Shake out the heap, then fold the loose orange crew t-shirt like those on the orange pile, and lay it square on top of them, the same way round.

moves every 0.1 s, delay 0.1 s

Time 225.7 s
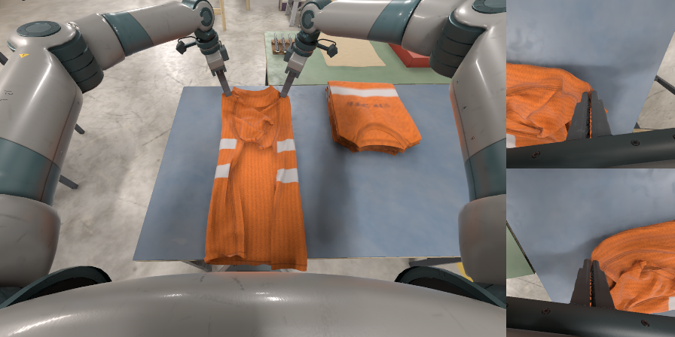C558 R530616408481597512464504407003e598533334 L476615410520598510473496596004e407543337 E500557

R499461480507496501500 L501462479507503499500
R499463481507497501500e519478487 L501463480507503499500e479479490
R499466479507497501500e519478486 L500466478508503499500e478479488
R499468476508497501500e520478484 L500468475508502500500
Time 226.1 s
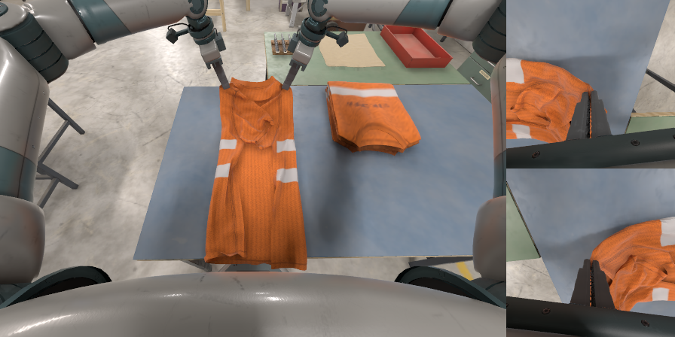C558 R529602402479596521468513406003e606524329 L476602404521596518476487596004e398535333 E500557

R499470474509496501500 L500470472509502500500
R500471474510496500500 L500470472509502500500
R500472474509496500500 L499471473509503500500
R499473475509497500500 L500473475508503500500
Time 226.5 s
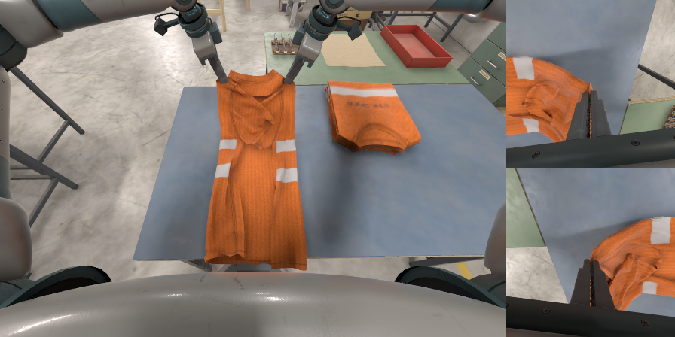C557 R529591394477592531472524407003e614517322 L476591395522593529478476595004e389529328 E500557

R499481482 L500481482506502500500
hold
hold
hold
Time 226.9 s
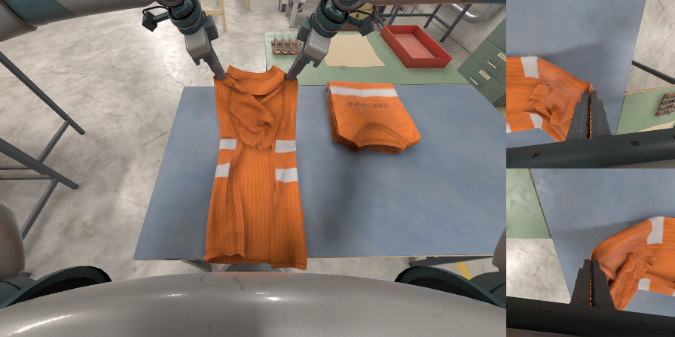C557 R529586389477590536474530408003e617514320 L476585389522591534480470593004e386527327 E500557

hold
hold
R500498498
hold
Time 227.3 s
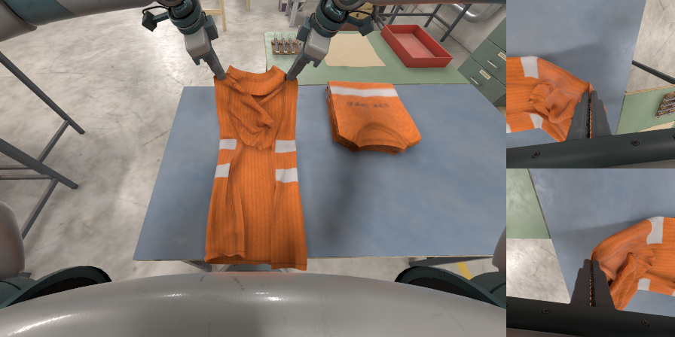C557 R529586388477590536474530408003e617514320 L476586389522591534480470593004e386527326 E500557

hold
B498500500
B491500500
B481500500
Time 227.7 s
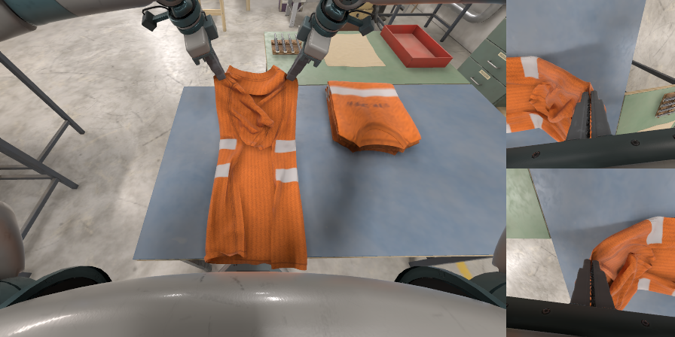C558 R529586388477590536474530408003e617514318 L476586389522591534480470593004e386527325 E500557

B470500500
B461500501
B453500501
B446500501
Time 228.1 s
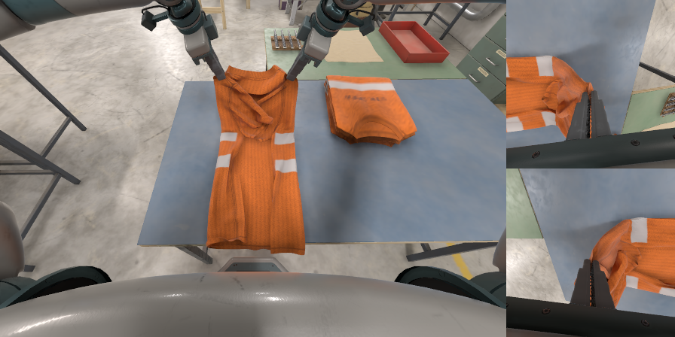C558 R529585388477590536474530408003e617514316 L476585388522591534480470593004e386526323 E500557

B440500500
B437500500
B434500501
B432500501
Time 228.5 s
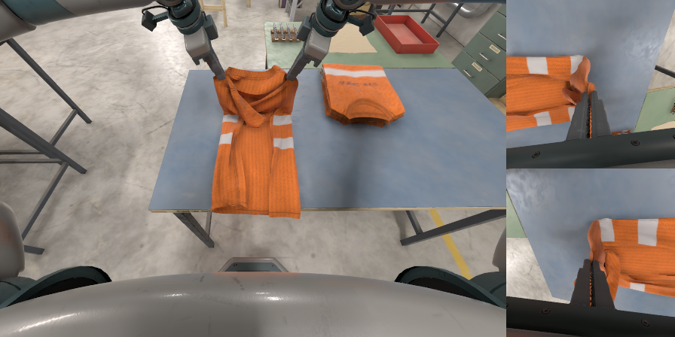C558 R529586388477590536474530408003e617514316 L476585389522591534480470593004e386526322 E500557

B432500501
B435500501
B439500501
B443500500
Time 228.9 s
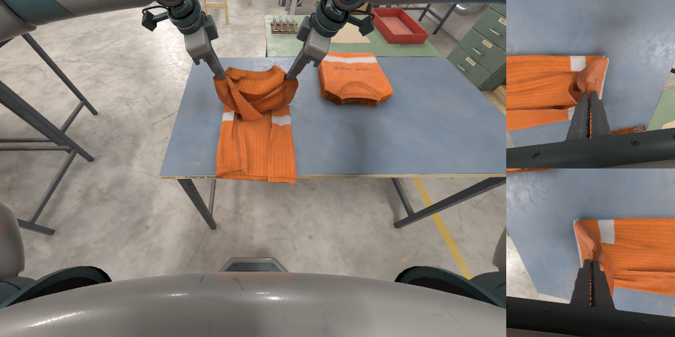C557 R529585389477590536474530408003e617514317 L476585389522591534480470593004e386527324 E500557

B449500500
B457500501
B466500501
B476500500
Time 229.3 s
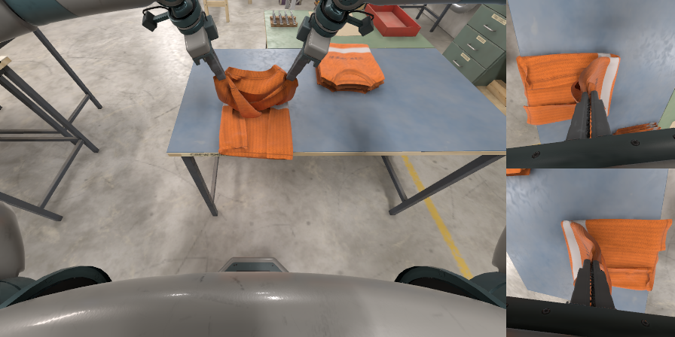C557 R529585389477590536474530408003e617514319 L476585390522591534480470593004e386527326 E500557

B486500500
hold
hold
hold
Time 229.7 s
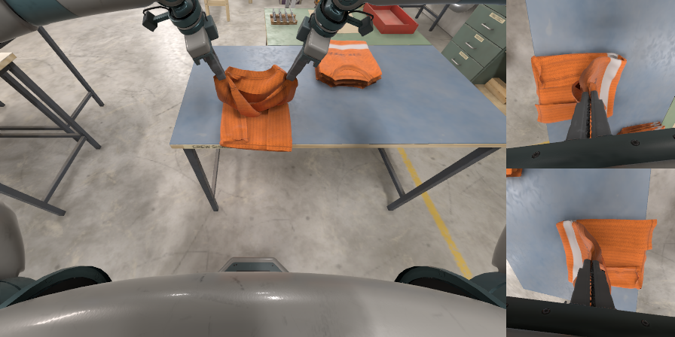C557 R529586389477590536474530408003e617514320 L476586390522591534480470593004e386527327 E500557

hold
hold
hold
R500500499 L500500499
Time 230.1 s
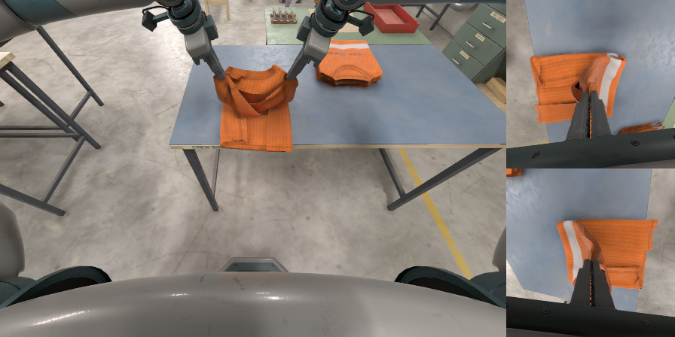C557 R529586388477590536474530408003e617514320 L476585389522591534480470593004e386527326 E500557

hold
hold
E500494
E500475
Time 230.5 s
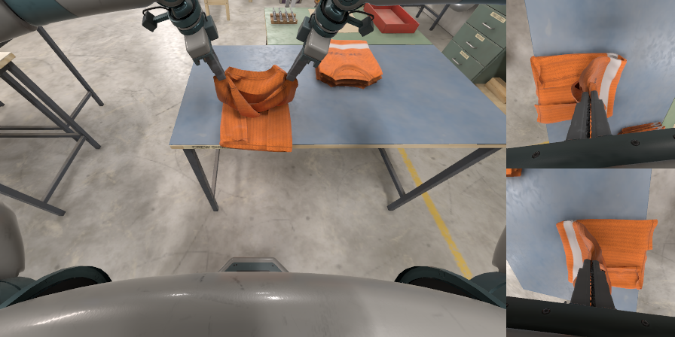C557 R529586388477590536474530408003e617514319 L476586389522591534480470593004e386527326 E500557

E500453
E500442
E500453
hold
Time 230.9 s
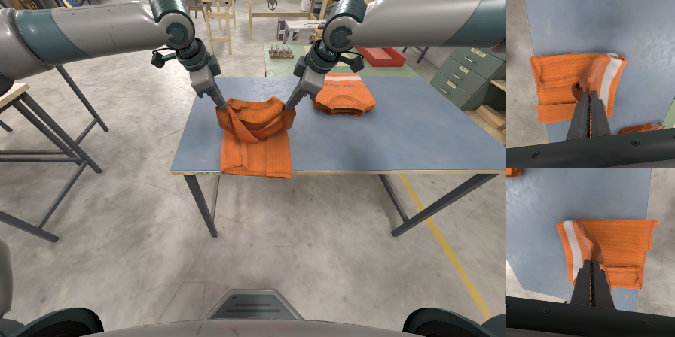C547 R529589386477590536474530408003e617518317 L476589386522591534480470593004e386530323 E500547

hold
hold
hold
hold
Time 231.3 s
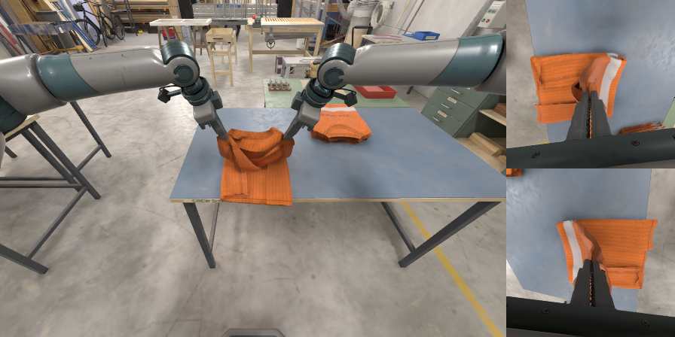C543 R529591385477590536474530408003e617519316 L476591386522591534480470593004e386532323 E500543

hold
R501506494505498500500 L500506494505501500500
R502513489510497499500 L500513488510502501500
R502518484514496499500 L500518483514503501500
R501518483515495500500 L501518482515504501500
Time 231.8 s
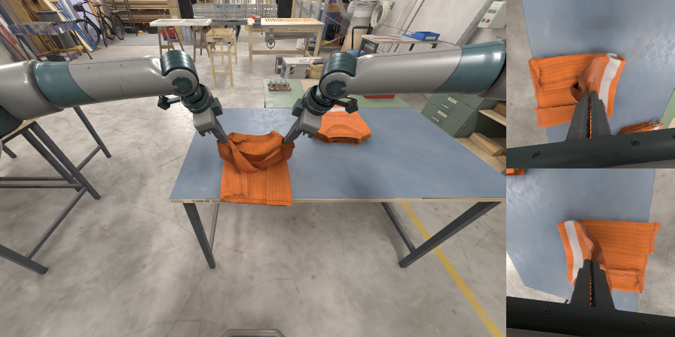C543 R530595382476587544477539411003e620521314 L476595383522588542482461590004e383534321 E500543

R501518483515494500500 L501519482514504501500
R501519483514494500500 L501519483514504501500
R501519483514495500500 L501519483514504501500
R501519483514495500500 L500519483514504501500
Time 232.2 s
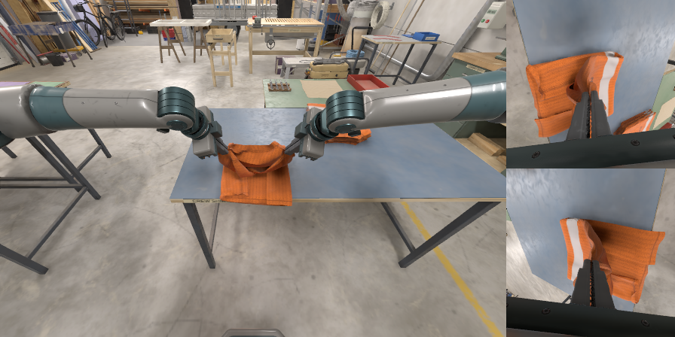C543 R530602377473578557483554418003e626528312 L476602377523579556487445583004e378540319 E500543

R501520485515496499500e511528499 L500520484514504501500
R500522486515496499500 L500522485514503501500
R500523488515496498500 L500524486515503501500
R499523488514496498500 L499524487515502501500
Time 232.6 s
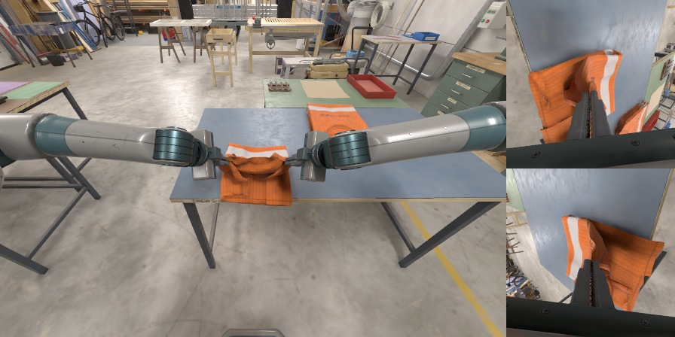C543 R530610372471567569488568428003e630539312 L476610372525569568491432572004e376550319 E500543

R499523488514496498500 L499523487515502502500e499535499
R499523488515497498500 L500523487514502502500e500535499
R499523488515497498500 L500523486514503502500e501536497
R500523488515497498500 L500523487514502501500e501539496
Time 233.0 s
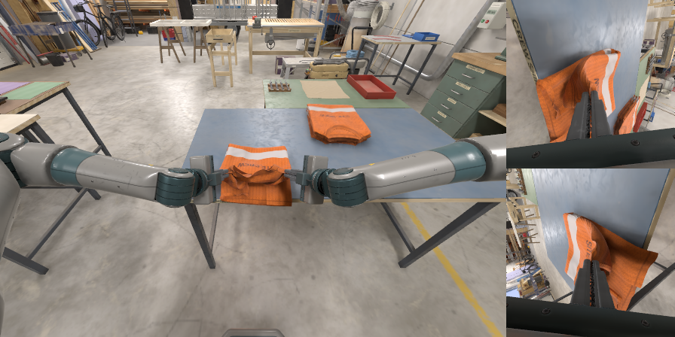C543 R530619368470555578492580441003e631554313 L476619368526557578495420560004e376563318 E500543

R499520489514496498500 L499520489514502501500e500537494
R499519491514497498500 L499519491514502501500e502534494
R500517493514497498500 L499518492514502502500e503532494
R500517494514498498500 L500517492514501502500e504533494
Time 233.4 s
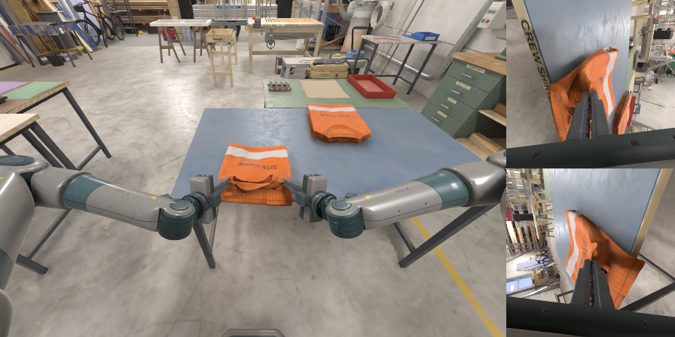C543 R530626365467542585497589455003e631568311 L476626364527543586497411545004e376575316 E500543

R500517494513498498500 L500517493514501502500
R499516493512498498500 L500516493513501502500
R499511495509498499500 L499511494509501501500
hold
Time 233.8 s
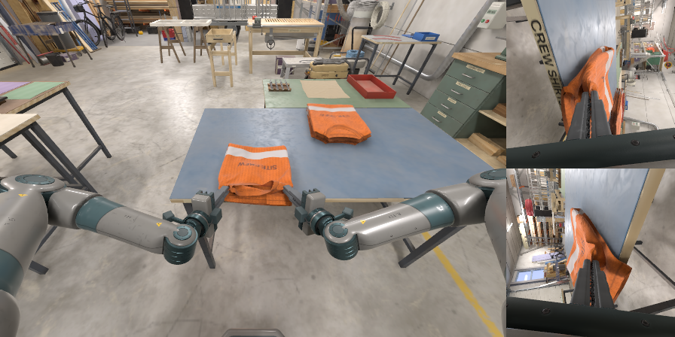C543 R530632363466530589500595468003e630578309 L476632362527530591500405532004e378586314 E500543

L500500498
hold
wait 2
R500500497 L500500497
R500501494 L500501494
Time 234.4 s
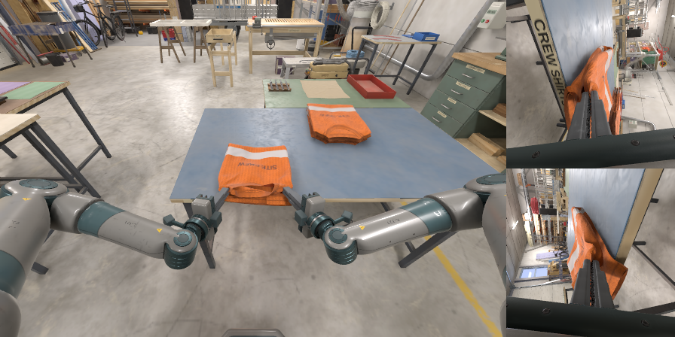C543 R530632363466529589500595469003e630579309 L476632362528529591500405531004e378587313 E500543

R500502492 L500502492
R500502491 L500503491
R500502491 L500503491
R500502492 L500503492
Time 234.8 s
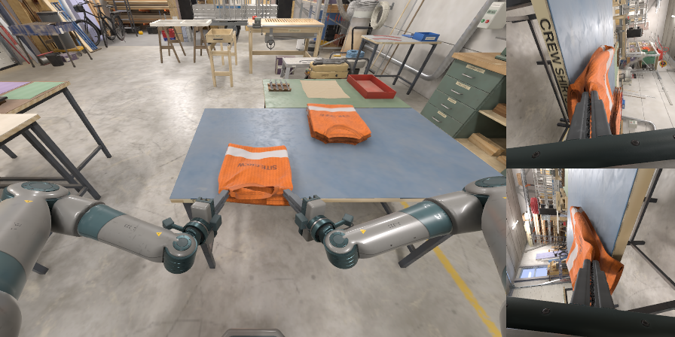C543 R530634360466529589500595469003e630581308 L476634359528529591500405531004e378589312 E500543

hold
L500500497
R500500498
hold
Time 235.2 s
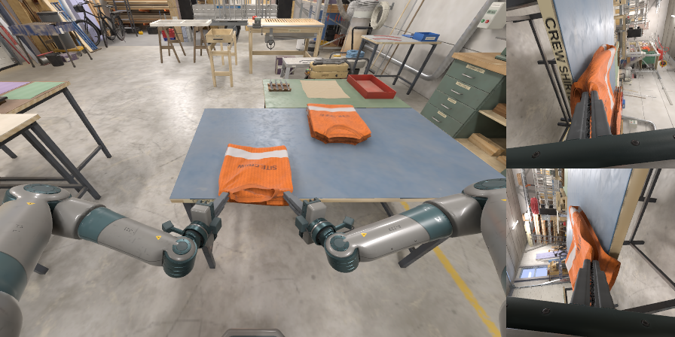C543 R530634359466529589500595469003e630582308 L476634358528529591500405531004e378590312 E500543

hold
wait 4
Re497497503
Re496496503 Le501496501
R499500499e496495502 L500500499e502494500
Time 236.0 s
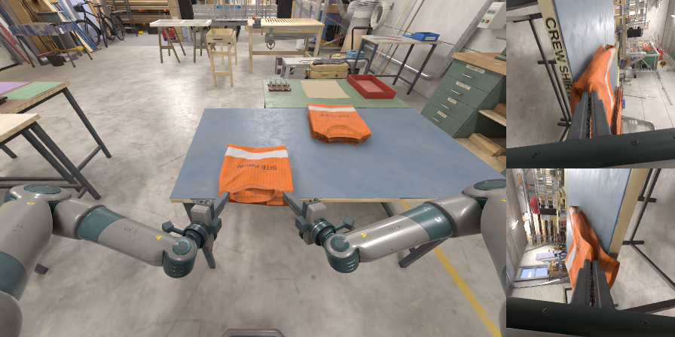C543 R530634359466529589500595469003e630581308 L476634358528529591500405531004e378590312 E500543

Re496495500 Le502492499
R500500499e496494499 Le502491497
Re496492499 Le502490497
Re495491499 Le503489496
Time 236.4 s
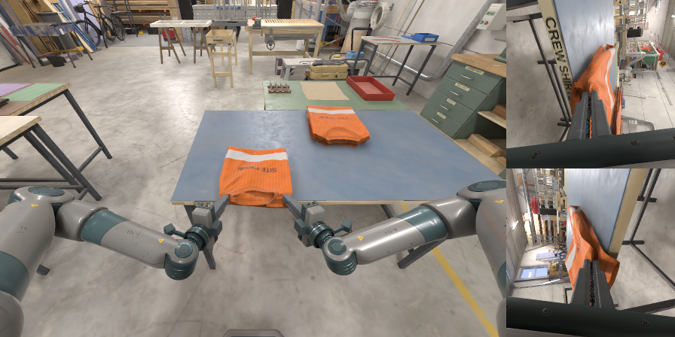C543 R530639359466529590500595470003e629584308 L476640358528529592500405531004e379592311 E500543

Re494490499 Le503488496
Re494490499 Le503488496
Re494490499 Le504488496
Re494490498 Le504488496
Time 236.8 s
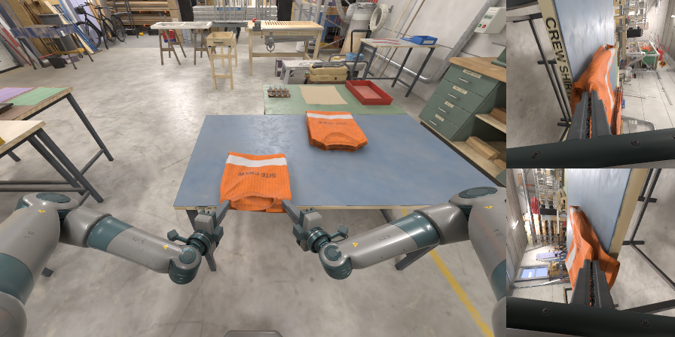C543 R530648359466529589500595470003e627589307 L476648358528529592500405530004e380596310 E500543

Re494490498 L500499499e504488497
Re495491499 Le504488497
R500499499e495492499 Le503490498
Re496493500 L499498499e502492498
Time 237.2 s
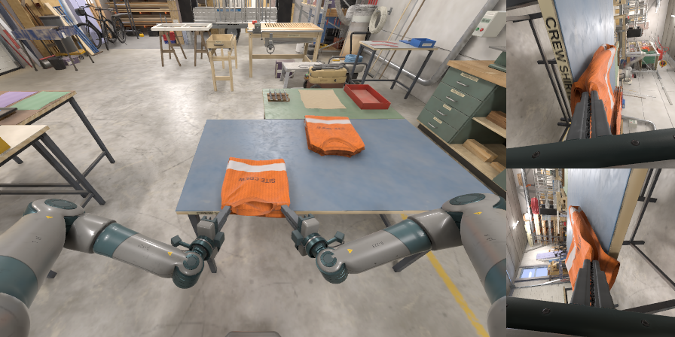C543 R530656359466529589500595470003e625594306 L476656358528529591500405531004e381600309 E500543

R500498499 Le502494499
hold
hold
hold
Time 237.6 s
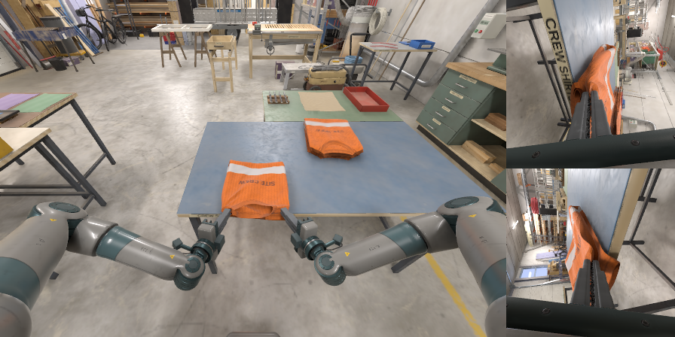C543 R530659359466529589500595469003e625595306 L476659358528529591500405531004e382602308 E500543

R500498500500500500510 L500498500500500500510
R500497500 L500497501500500500509
R500496501 L500496501
R500496501500501500506 L500496501500500500506
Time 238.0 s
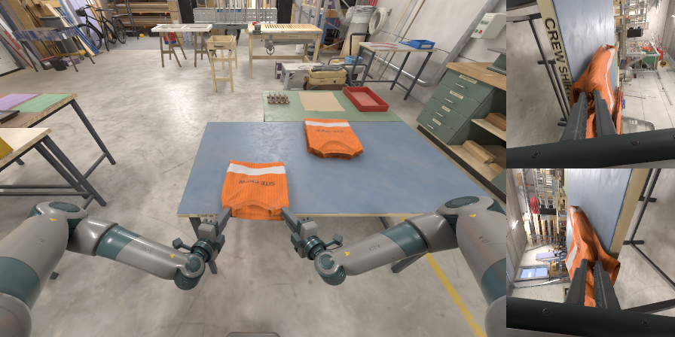C543 R530659359466529589500595469013e625595306 L476659358528530591500405531013e382602309 E500543

R500496501 L500496501
L500496500500500501508
R501496495 L498496495
R503496490500500499503 L496496490
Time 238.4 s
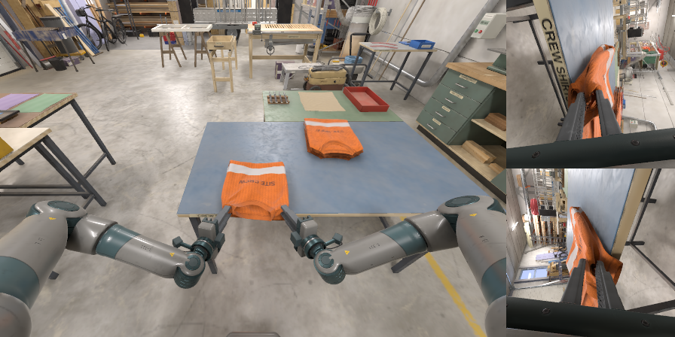C543 R530658359466529590500595469019e625595306 L476658358528530591500405531021e382601309 E500543

R505496486 L495496486
R505496485e509504489 L494496485
R506496485 L494496485
R506496484500500501506 L495496485500500500507
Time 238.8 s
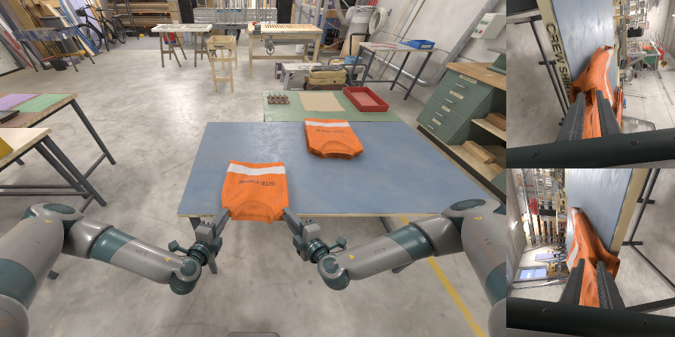C543 R532657354467530589501595469022e628596303 L473657354527530591501405531021e379602307 E500543

R505496484 L496496483
R504497482501500500505 L496497482500500499511e496503495
R504498481 L495498481e496503495
R503497481500500500505e507507489 L496498481500500500505
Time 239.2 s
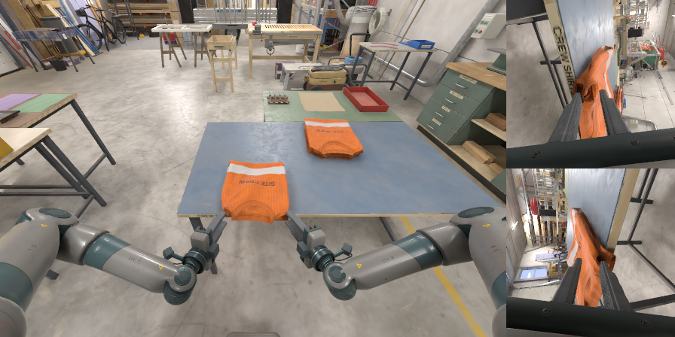C543 R533656349467529590500595469033e630598300 L472656348528530591500405531034e377603304 E500543

R503497481 L496498481
R503498482 L497498481
R502498487 L498498487
hold
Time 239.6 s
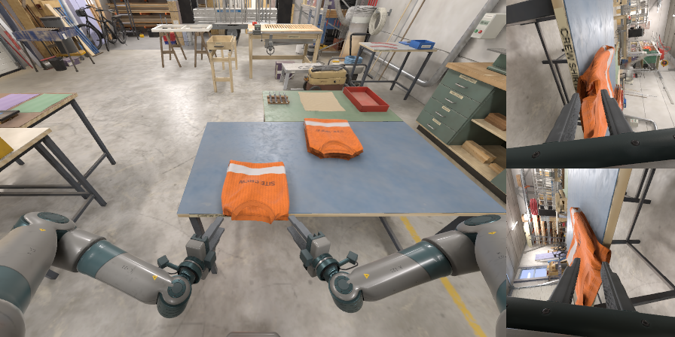C543 R534655343466530589500595469038e632600296 L471655342528530591501405531039e376605302 E500543

hold
hold
R497503500503502499516 L503503500503499500515
R494507501505504499531 L506507501505498500531
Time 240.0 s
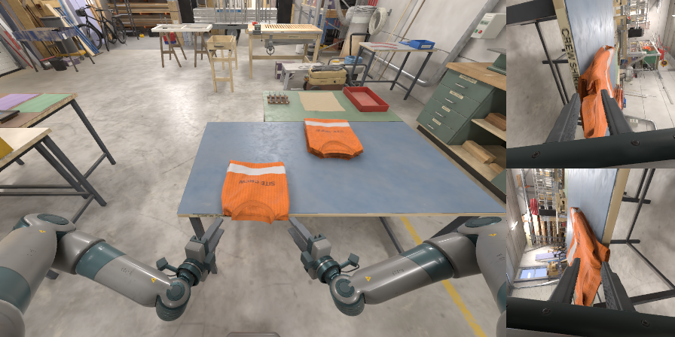C543 R534656342467529590500595470049e632600296 L471655342527530592500405531040e377606302 E500543

R492511501506505499500 L508511502506498500500
R492511501506505499516 L507511503506497501515
R492512501506505499500 L508511502506497501500
R492511500507506499515 L509511502507497501515
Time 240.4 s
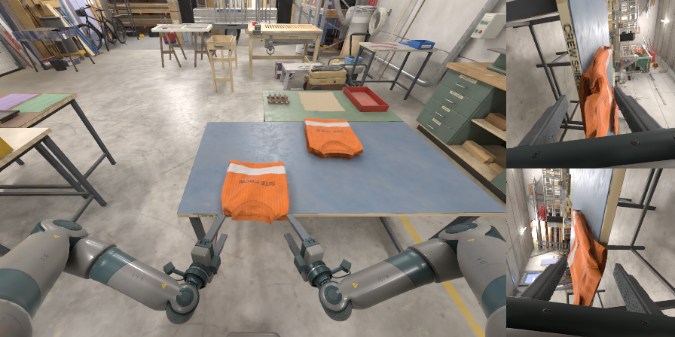C543 R532660343473522594500597477085e625609296 L474660343524523594500403523085e383612302 E500543

R491511500507506498500e475523502 L509511502507498500500
R492510502506505498500e476520503 L508511504506498500500e514517495
R494507512504504499500e483509506 L505507512504498500500e506512494
R497505522e491500508 L502504522
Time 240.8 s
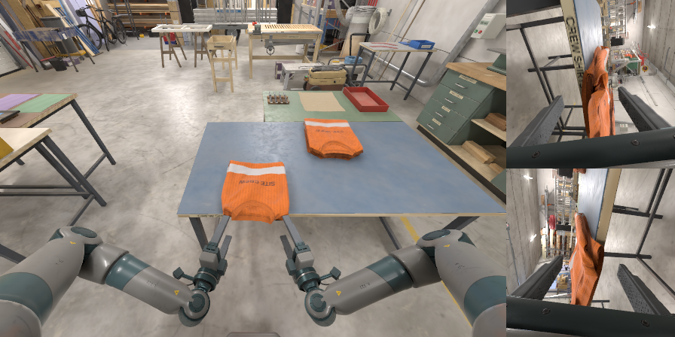C543 R529664345479516597500599484100e617617297 L477664345521516596500401516100e388619300 E500543

R499501529e496492511 L500501529
R500501532e498489512 L500501532
R501501532e498489512 L500501532
R501500532e498489511 L500501532
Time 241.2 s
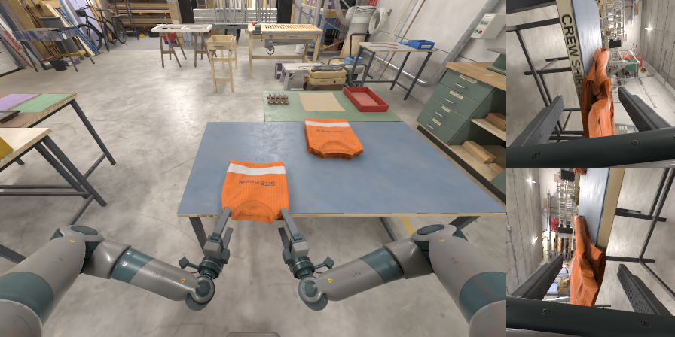C543 R529665356480515597500599485100e615614301 L477665356521515597500401515100e388616302 E500543

R500501531e497489511 L500501532
R500500530500500500489 L500501530500501500490
R500502521 L500502521
R500504510500500500480 L500503510500500500487
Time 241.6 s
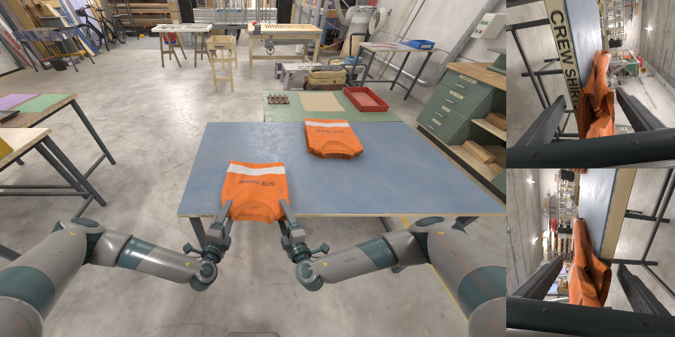C543 R529666366480515597500599485089e614611304 L477666367521515597500401515090e389613305 E500543

R500505503 L500505502
R499505500500499500490 L500506500500500500489
R500505500 L500506500
R500506500500500500495 L500505500500500501496
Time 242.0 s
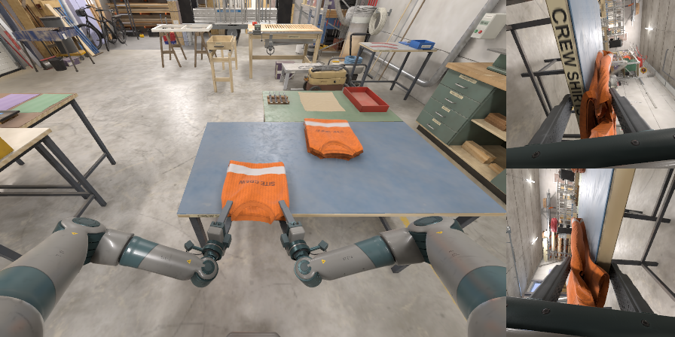C543 R529668368480515597500599485068e614612304 L477668368521515597500401515068e390614305 E500543

R500505500 L500504500
R500504500500500500495 L499503500500500500495
R500503499 L499503500
R500503499500500500496 L500503499500500500495
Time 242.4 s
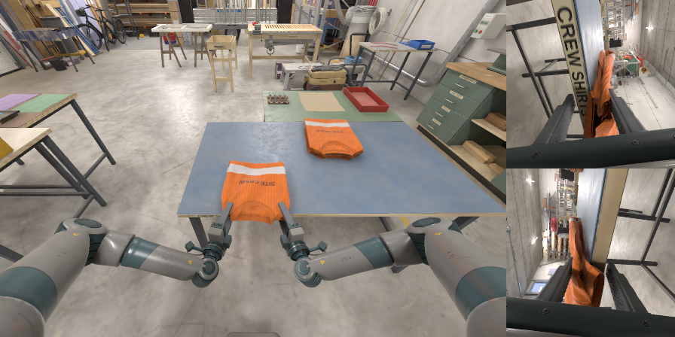C543 R529670368480515597500599485058e613613303 L477669368521515597500401515059e390615305 E500543

R500503499 L500503499
R500502500 L500503499
hold
hold
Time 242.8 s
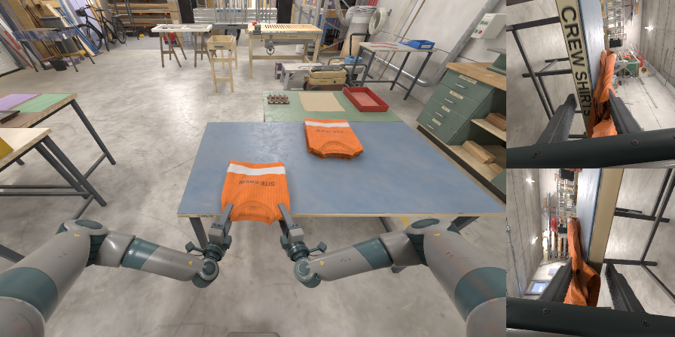C543 R529671368480515597500599485055e613613303 L477671368521515597500401515054e391616305 E500543

hold
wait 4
R500500499500500500497
R500500499500500500497
R500501499 L500500500499500500497
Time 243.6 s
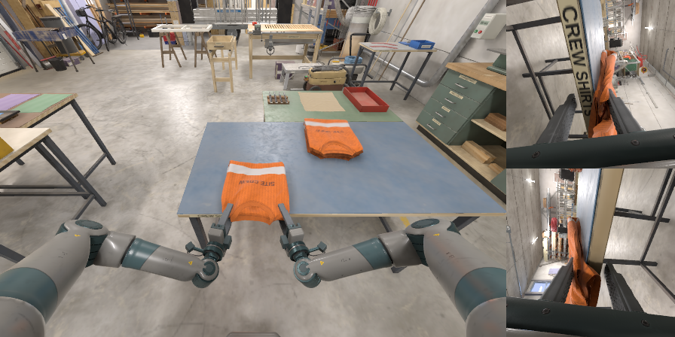C543 R529671368480515597500599485052e613614303 L477671368521515597500401515054e391616305 E500543

hold
R500501499 L500501499
R500501496 L500501495500500500500
R500500492 L500501492
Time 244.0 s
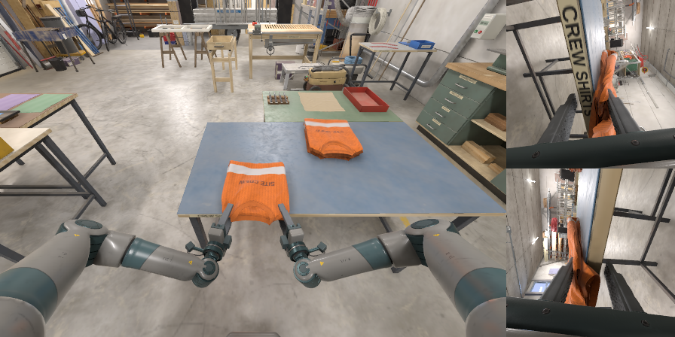C543 R529671368480515597500599485052e613614303 L477671368521515597500401516052e391616305 E500543

R500500490e501500500 L500501489
R500500488 L499500488
R500500489 L499500488
R500500489 L500500489
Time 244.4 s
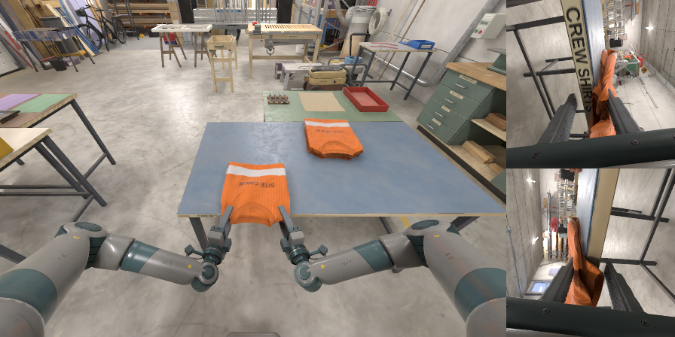C543 R529671364480515597500599485052e613614303 L477671364521515597500401516052e390617303 E500543

R500500489 L500500489e501502499
R500500488499500500497 L500500489e501502499
R500500488499500500496 L500500489e500502499
R500501488 L500500489e500502498
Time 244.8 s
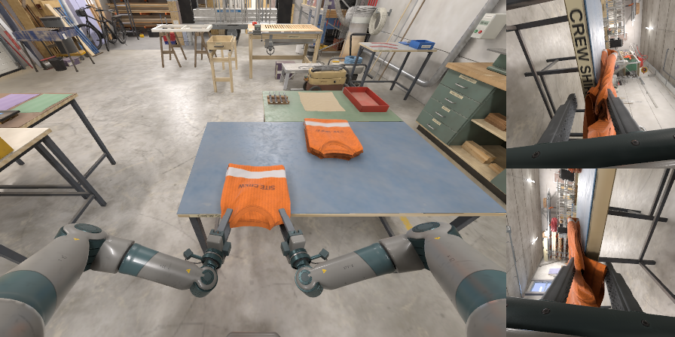C543 R529670361480515597500599485049e614615301 L477671361521515597500401516052e390617303 E500543

R500501488 L500500488
R500501490 L500500490
R500501493 L500500493
hold
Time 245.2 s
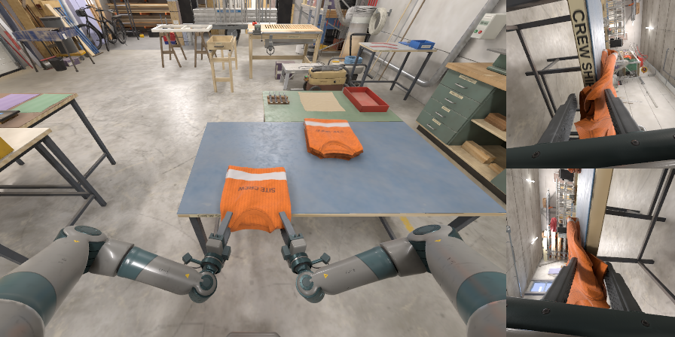C543 R529671358480515597500599484048e614616300 L477671358521515597500401516051e390618302 E500543

R500500498500500500503
hold
R499499499500500500497
hold
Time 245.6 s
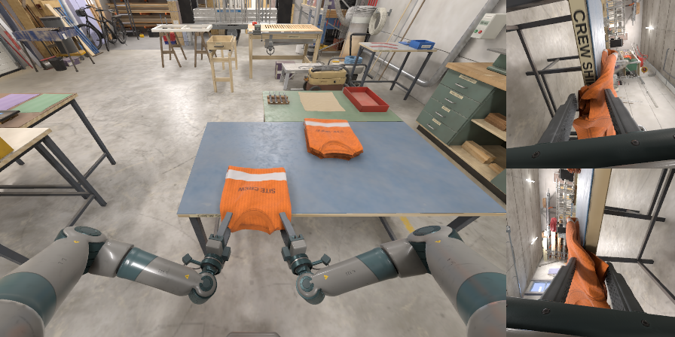C543 R529671358480515597500599484050e614616300 L477671358521515597500401516051e390618302 E500543

hold
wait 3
R500498500500500500513 L500498500500500500511
R500497501500500500525 L500497500500500500523
R500496502 L500496501
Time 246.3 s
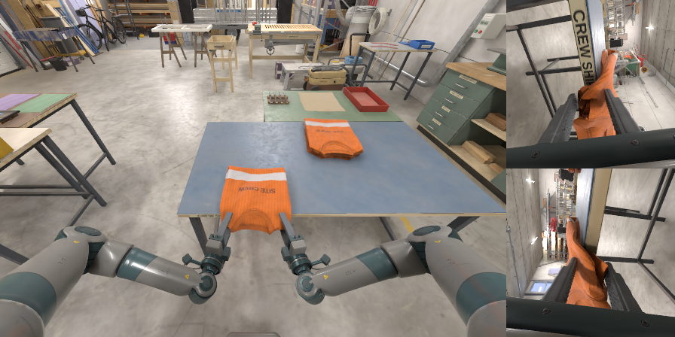C543 R529671358480515597500599484073e614616300 L477671358521515597500401516073e390618302 E500543

R500496502500500500511 L500496501500500500511
R500496502 L500496501
R500496502500500500503 L500496502
R500496506 L500496506
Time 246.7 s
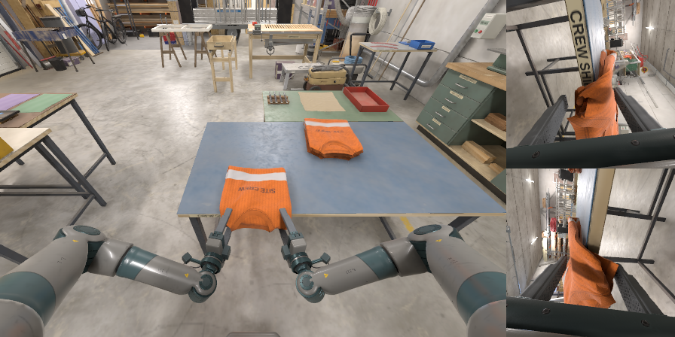C543 R529670358480515597500599484088e614615300 L477670358521516596500401516085e389618302 E500543

R500496510e499494507 L500497511500500500505
R501497514e498493508 L500497514
R500497514500500500496 L500497514500500500493
R500497509 L500496509
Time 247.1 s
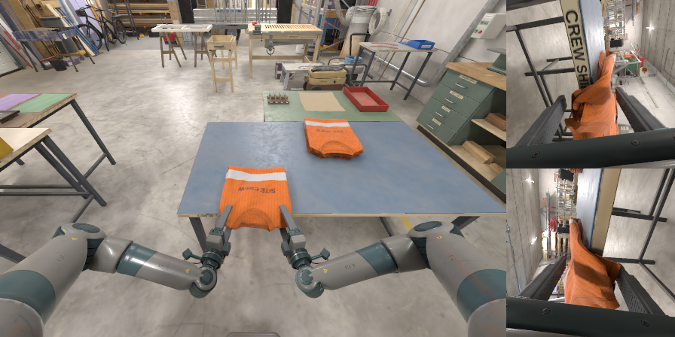C543 R529669362480515597500599484088e614613303 L477669362521516596500401516090e389616303 E500543

R499496503500500500490 L500496503500500500494
R500496499 L500496499
R500496498500500500494 L500496498500500500493
R500496498 L500496498
